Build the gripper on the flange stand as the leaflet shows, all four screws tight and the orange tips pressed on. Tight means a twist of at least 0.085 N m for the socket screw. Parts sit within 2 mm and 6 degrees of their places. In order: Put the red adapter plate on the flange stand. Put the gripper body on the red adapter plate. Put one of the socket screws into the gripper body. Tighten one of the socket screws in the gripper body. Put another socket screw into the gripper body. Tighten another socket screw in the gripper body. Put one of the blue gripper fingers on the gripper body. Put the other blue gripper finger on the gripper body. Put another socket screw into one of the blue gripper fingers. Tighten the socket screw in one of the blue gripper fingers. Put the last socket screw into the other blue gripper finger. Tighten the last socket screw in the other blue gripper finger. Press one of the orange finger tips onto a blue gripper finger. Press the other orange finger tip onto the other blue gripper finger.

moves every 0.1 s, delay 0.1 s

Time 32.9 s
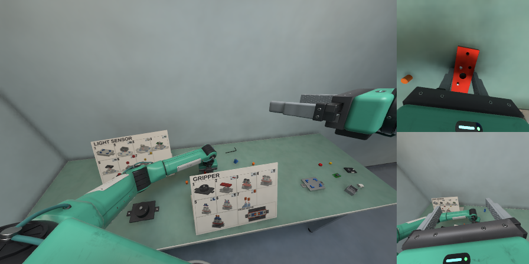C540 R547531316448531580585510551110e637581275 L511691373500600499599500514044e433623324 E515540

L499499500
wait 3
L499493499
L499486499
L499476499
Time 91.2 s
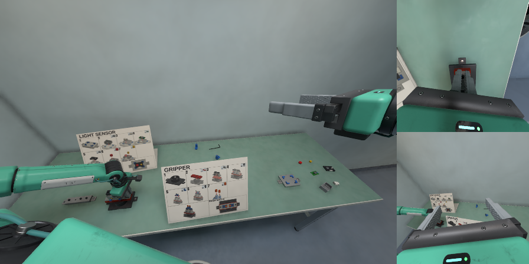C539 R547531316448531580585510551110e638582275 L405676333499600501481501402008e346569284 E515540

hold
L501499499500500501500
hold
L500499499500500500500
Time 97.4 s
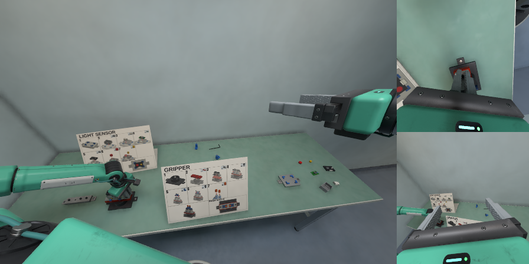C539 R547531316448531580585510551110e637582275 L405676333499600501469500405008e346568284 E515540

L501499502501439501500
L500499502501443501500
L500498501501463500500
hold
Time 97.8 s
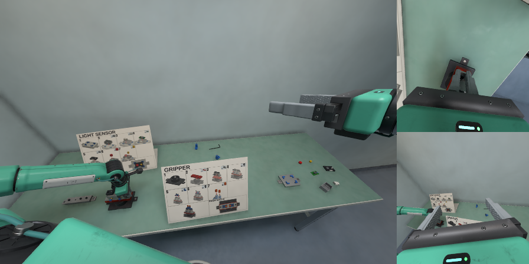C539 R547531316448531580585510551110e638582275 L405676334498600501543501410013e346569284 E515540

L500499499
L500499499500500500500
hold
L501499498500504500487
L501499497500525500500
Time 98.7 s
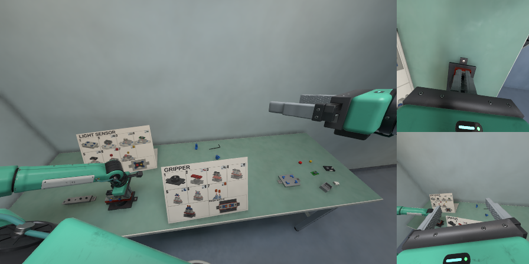C539 R547531316448531580585510551110e638582275 L405676334499600501501501400008e346569284 E515540

L500499498
hold
hold
L501499500501476501515
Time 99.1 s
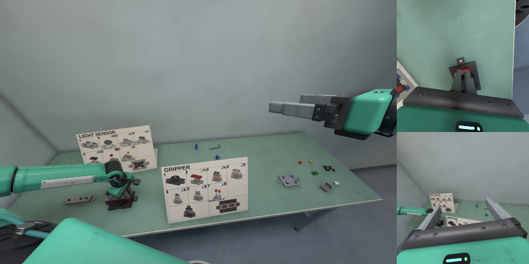C539 R547531316448531580585510551110e637582275 L405676333499600500469500405008e346569284 E515540

L501499502501451501505
L501499503501439500500
L500499502501443500500
L499499501501463500500
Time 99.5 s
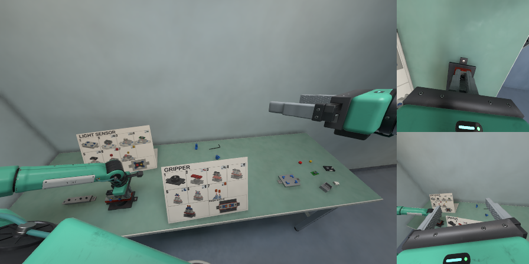C539 R547531316448531580585510551110e638582275 L405676334498600501524501403013e346570284 E515540

hold
hold
L501499498
L501499498500500500500
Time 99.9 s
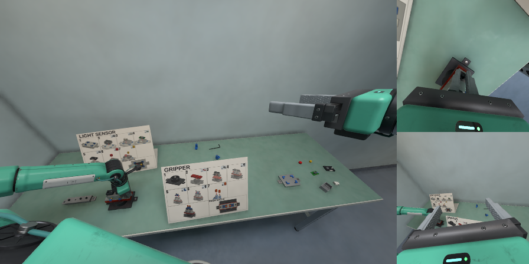C539 R547531316448531580585510551110e638582275 L405676335499600501554501416013e346570284 E515540

hold
hold
L501499498500525500486e501499503
L502499497499550500500
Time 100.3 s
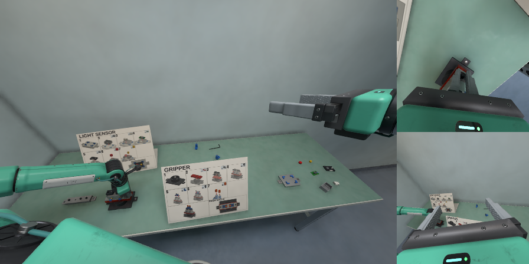C539 R547531316448531580585510551110e638582275 L405676334499600501552501414013e346570284 E515540

L501498496499561500500
L501498495499557500500
L500498496500537500500
hold
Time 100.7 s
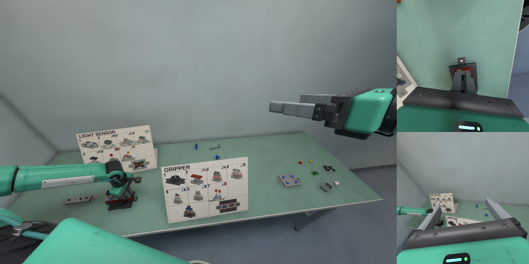C540 R547531316448531580585510551110e638582275 L405676333499600501474500404009e346569284 E515540

hold
hold
L501499500500475500515
L501499502500451500505
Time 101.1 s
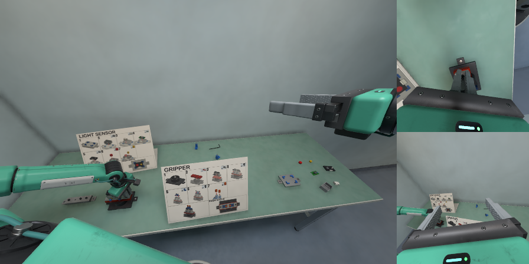C539 R547531316448531580585510551110e638582275 L405676333499600501472501404012e346569284 E515540

L500499503501440500500
L500498503501443501500
L500499501501463500500
L500499500500485500500
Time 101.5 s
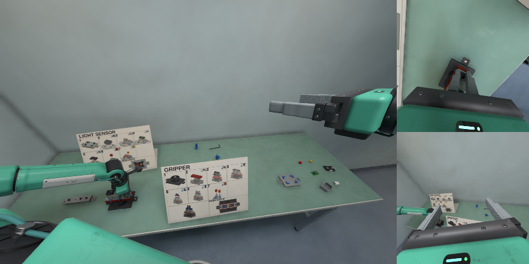C539 R547531316448531580585510551110e638582275 L405675335499600500550501413014e346569284 E515540

hold
hold
hold
hold
L502499497500525500486
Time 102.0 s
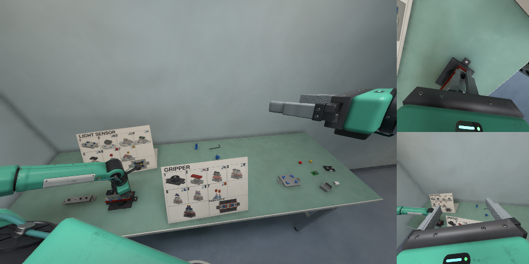C539 R547531316448531580585510551110e638582275 L405676335499600500555501416014e346570284 E515540

L502499495500550500500
L501499495500562500500
L500499495499558500500
L500499497499537500500
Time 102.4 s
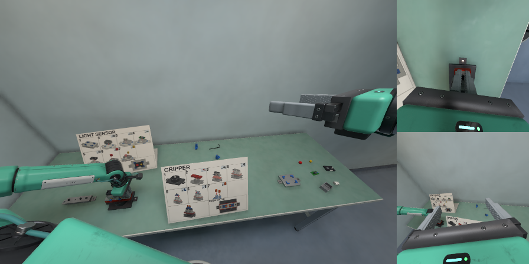C539 R547531316448531580585510551110e638582275 L405676333499600501489501401008e346569284 E515540

hold
L500499499500502500500
hold
L500499499500496500515
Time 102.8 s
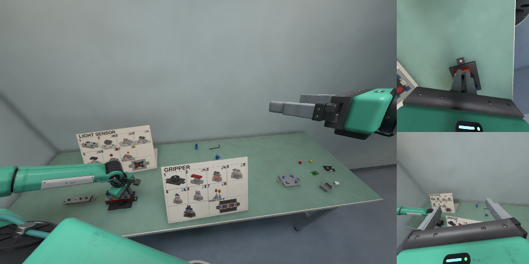C539 R547531316448531580585510551110e637582275 L405676333499600501468500405008e346569284 E515540

L501499501500475500505
L501499502501453500500e502500505
L500499502501441500500
L499498503501442500500
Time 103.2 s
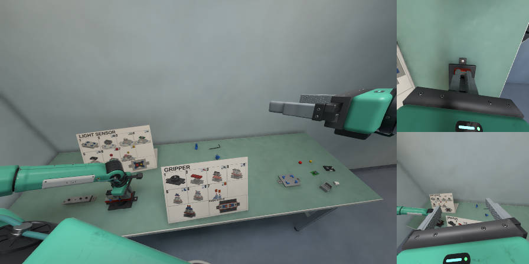C539 R547531316448531580585510551110e638582275 L405676334499600501513501401013e346569284 E515540

L499499500500463500500
L500499499500486500500
hold
hold
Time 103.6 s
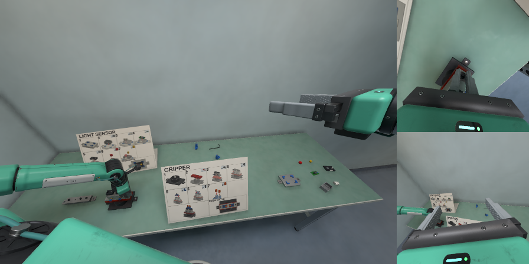C539 R547531316448531580585510551110e638582275 L405676335499600500554501416013e346569284 E515540

L502499497500525501486
L502499496500550500500
L502499495499561500500
L500499496499558500500
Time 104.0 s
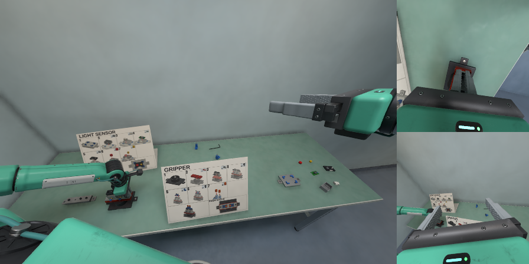C539 R547531316448531580585510551110e638582275 L405676334499600501512501401008e346569284 E515540

L500499497500537500500
L500499498500515500500
hold
hold
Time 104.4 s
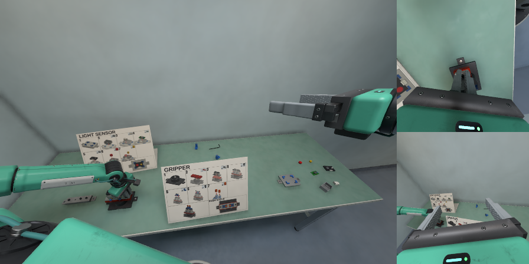C539 R547531316448531580585510551110e637582275 L405676333499600501467500405008e346568284 E515540

L501499500500474500514
L501499502501450500505
L501499502501439500500
L500499502501442500500
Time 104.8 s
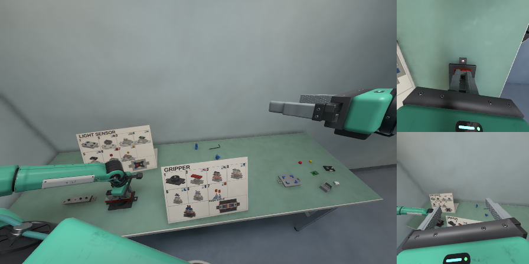C539 R547531316448531580585510551110e638582275 L405676334499600501512501401013e346569284 E515540

L499499501501463500500
L500499500500486500500
hold
hold
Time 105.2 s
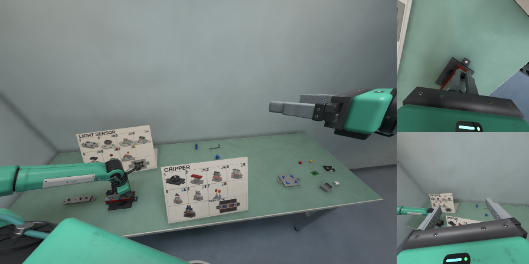C539 R547531316448531580585510551110e638582275 L405676335499600500554501416013e346569284 E515540

hold
hold
L501498497500525500487
L501498496500550500500
L501499495500561500500
